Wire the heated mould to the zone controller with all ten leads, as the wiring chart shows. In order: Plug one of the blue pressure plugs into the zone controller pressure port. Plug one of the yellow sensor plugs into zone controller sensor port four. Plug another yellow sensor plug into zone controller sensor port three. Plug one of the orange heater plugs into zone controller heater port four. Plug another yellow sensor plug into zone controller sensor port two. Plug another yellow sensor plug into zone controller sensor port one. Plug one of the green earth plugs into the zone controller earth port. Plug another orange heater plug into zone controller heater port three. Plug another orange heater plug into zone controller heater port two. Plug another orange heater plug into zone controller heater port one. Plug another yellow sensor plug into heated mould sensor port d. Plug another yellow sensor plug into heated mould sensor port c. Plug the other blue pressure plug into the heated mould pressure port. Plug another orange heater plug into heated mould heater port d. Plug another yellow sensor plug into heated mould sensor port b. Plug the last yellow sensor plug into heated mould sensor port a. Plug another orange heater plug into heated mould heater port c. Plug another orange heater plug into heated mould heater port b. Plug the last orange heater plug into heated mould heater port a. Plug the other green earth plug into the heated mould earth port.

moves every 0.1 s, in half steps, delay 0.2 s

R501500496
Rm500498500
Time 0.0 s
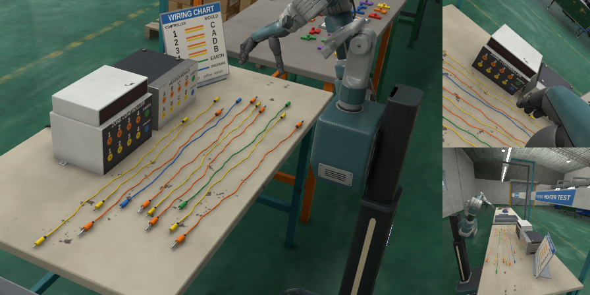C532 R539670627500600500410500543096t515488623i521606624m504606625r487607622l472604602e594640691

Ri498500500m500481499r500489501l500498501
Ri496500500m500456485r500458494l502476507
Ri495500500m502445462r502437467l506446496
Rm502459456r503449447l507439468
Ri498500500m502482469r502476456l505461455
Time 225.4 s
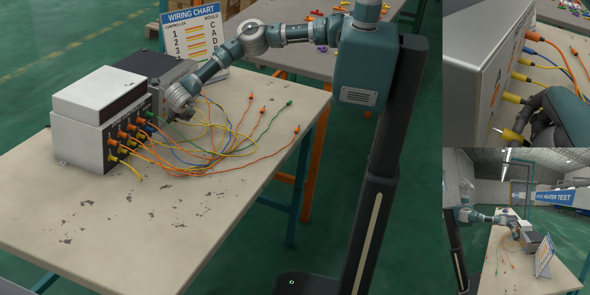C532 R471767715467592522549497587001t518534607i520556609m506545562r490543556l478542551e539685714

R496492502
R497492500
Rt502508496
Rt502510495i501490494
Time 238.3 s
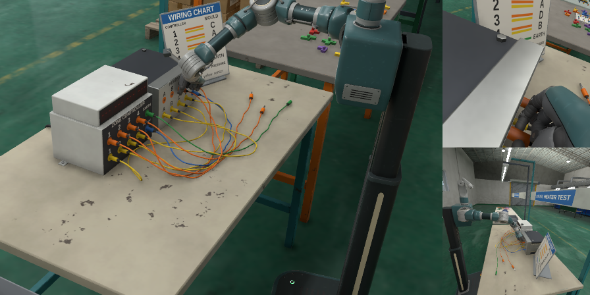C532 R478751741466593517538497592002t514536605i518560609m506545562r490543556l478542551e547667740

hold
R499500499t503512494i503486492
R504500496t500501500i500499500
R504500496t499499500i499501500
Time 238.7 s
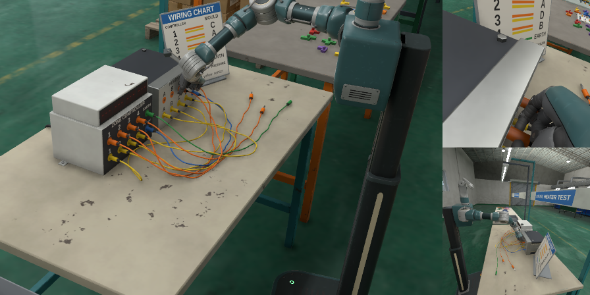C532 R478751741466593517538497593002t515535605i519560609m506545562r490543556l478542551e547667741

R505498497t499498500i499501500
R511486496t499498500i499501500
R521470497500504500500t500497500i500502500
R546462509501520501500t500492501i499507499m500499504r500498503l501498502
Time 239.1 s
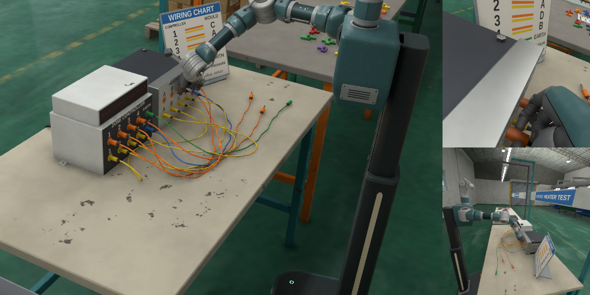C532 R479750741466593517537497593005t515533605i518562609m506545562r490543556l478542551e548665742

R568466523503536503500t502492501i500505499m500499506r500497504l501497503
R579486535503548503500t502496501m500501507r500498507l500498506
R579504543503554503500t502500500m500500506l500499504
R578514545504554501500m500500505r500500504
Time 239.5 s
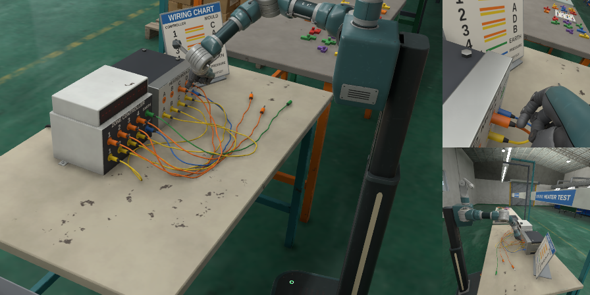C532 R491744746469592525558497581015t516525606i518567608m506544568r490540560l479539554e552662748

R576514544504554501500m500499504l501500502
R578514545503554503500r500500502
R578514545503554503500r500500502
R578514545503552503500l500500502
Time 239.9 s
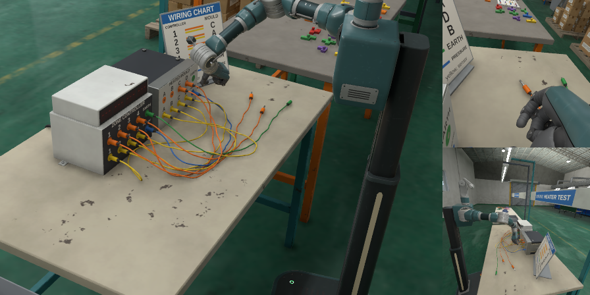C532 R508748756481591537585497552014t517526606i518567608m506543574r490540564l479539558e558665755

R575518545501552501500e533514529
R573524544503554500500
R572530542504554501500
R569538543503552503500
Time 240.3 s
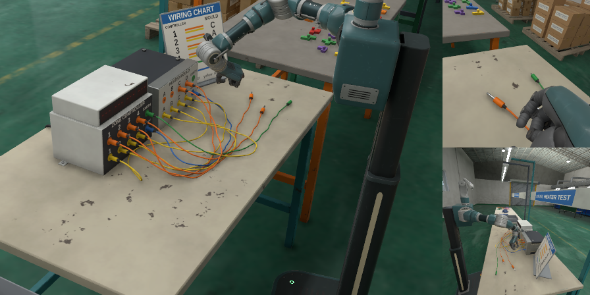C532 R525752767496590544599498515014t517527606i518567608m506543574r490540566l478539560e566668762

R563546543503552503500
R552552538503546503500
R536552532501534501500
R521540521501518501500
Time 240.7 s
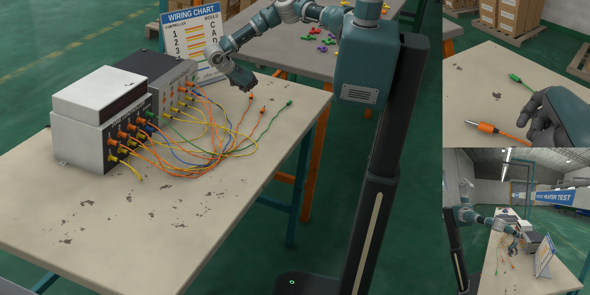C532 R539762777511589544597500477014t517527606i518567608m506543574r490540566l478539560e573675766

R512528513500506500500
R506514505
R503504500
hold
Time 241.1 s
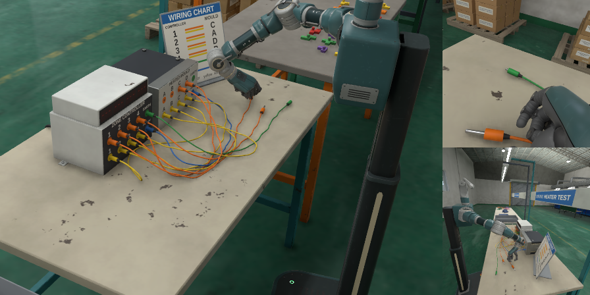C532 R542769781515589543595500469014t517527606i518567608m506543574r490540566l478539560e574679766

hold
R512508508501494501500
R521520519501490501500
R525530523499488501500
R522532520499488501500
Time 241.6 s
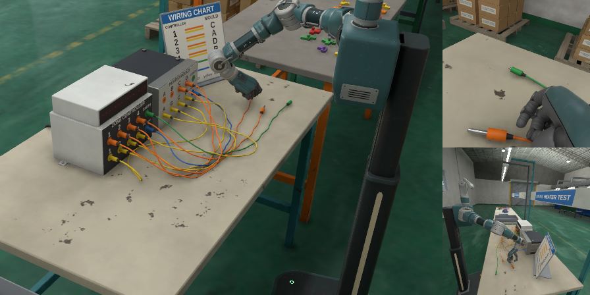C532 R544772783512589544596500472014t517527606i518567608m506543574r490540566l478539560e575680766

R515528513500492500500
R507520507
R501510501
hold
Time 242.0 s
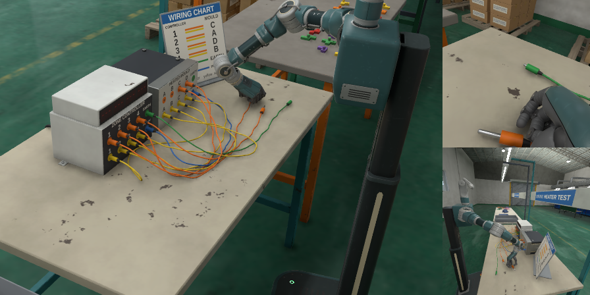C532 R547778787510589544598500478014t517527606i518567608m506543574r490540566l478539560e576683766

hold
Rm500500501
hold
Rt501502500i500497499
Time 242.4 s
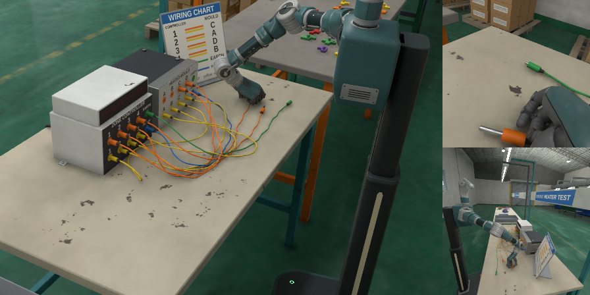C532 R546778787510589544598500478014t517527606i518567608m506543574r490540566l478539560e576683766

Rt500505500i500494499
R503498500i500495500
R503500500t500503500i500495500
R501502499t500502500i500495500
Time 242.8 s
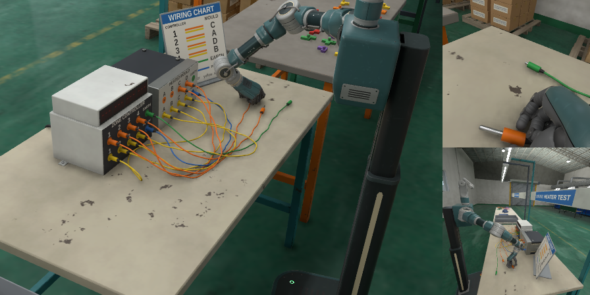C532 R546778787510589544598500478008t517530606i518563608m506543574r490540566l478539560e576683766

Ri501495500
Rt500498500i500499500
Rt501503498i501496497m500500499r500500499l500500499
R501498499t501509496i502491494m500500497r500500497l501500497
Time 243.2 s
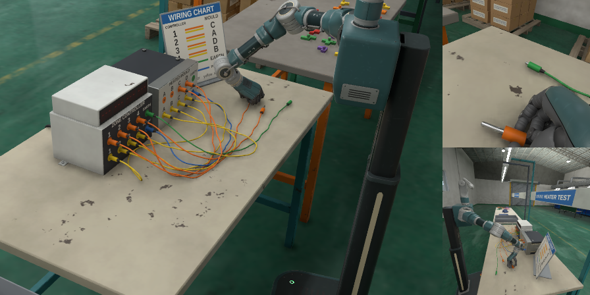C532 R547778787510589544598500478005t517531606i518559608m506543574r490540566l478539560e576683766

R500484497t501513494i502488493m500500497
R498462493501496501500t501509496i502491495m500500497r500500497l501501497
R487432478500482500500t500506498i501493497m500500497r500500497l501501497
R474410461499468499500t500504499i501494498m500500497e505440512
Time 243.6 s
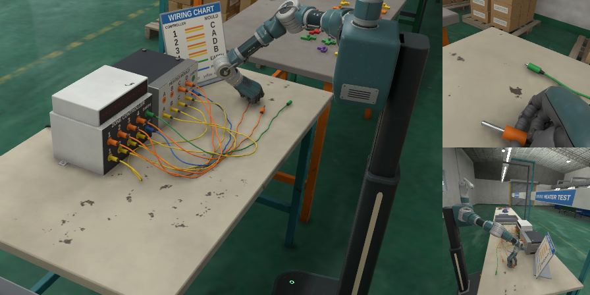C532 R546775787509589545598501479003t518533605i518558607m507543571r490540563l479539557e577681767

R455414442500458497500t500505498i501493497m500500497r500500497l500500498
R443430428500454497500t501507497i502491496m500500497l500500498
R434448418500452497500t501508496i502490495m500500497r500501497l500500498
R431458415499452499500t500507497i501491496m500500497r500501497l500501498
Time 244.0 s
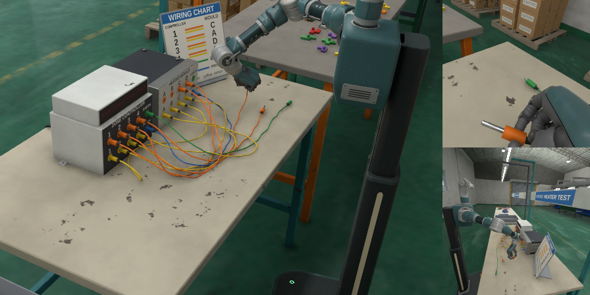C532 R537758775497589545600499508003t518533606i519559608m507544567r490540560l479540554e575670768

R430468414499452499500t500504498i501494497m500500497
R428476412500454497500m500501498r500501498l500501499
R428480409500454497500l500501499
R427480411499452499500i501493496m500501499r500501499
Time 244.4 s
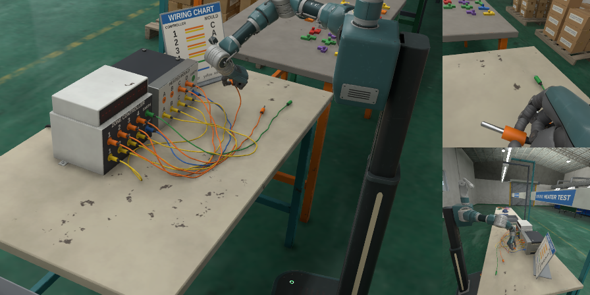C532 R521751757483590541591497542003t518533606i519559608m507544564r490541557l478541552e564667760

R428480412499452499500e447482448
R428482412499452499500
R425482412499452499500
R427488417499454499500
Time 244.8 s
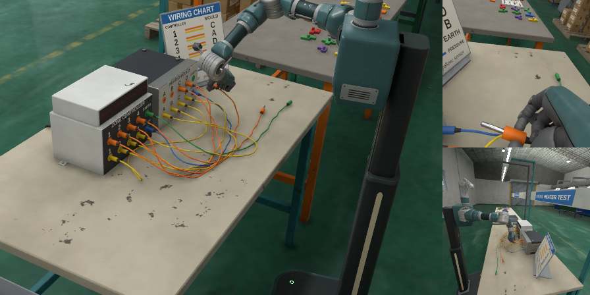C532 R504747737472590532570496572004t518533606i518559608m507545563r490542556l478542551e552664748

R428504436499460499500
R434522460499468499500t501505497r499501500
R454528486499482499500
R476524500t501507496i502491495
